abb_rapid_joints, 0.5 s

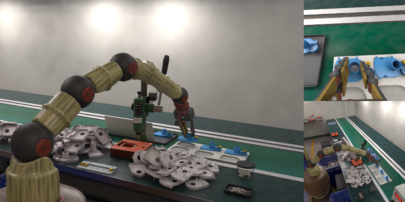R joints 14 51 10 57 17 28 -26, 953 -190 80, 59 -1 -81, -1 -100 0, 28. Torso joints 68. Base. Camera -725 -763 596, 89 42 -20, 43 -90 3
MoveAbsJ [13.9,50.9,9.5,57.0,16.9,27.7,-26.0], vmax, fine, tool0;
g_MoveTo 27.7;
Set_torso [68.1];
Set_base [0.0,0.0,0.0];

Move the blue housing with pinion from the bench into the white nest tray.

MoveAbsJ [13.8,51.3,10.3,56.9,17.4,26.2,-26.5], vmax, fine, tool0;
g_MoveTo 16.4;
Set_base [-0.1,0.1,0.0];
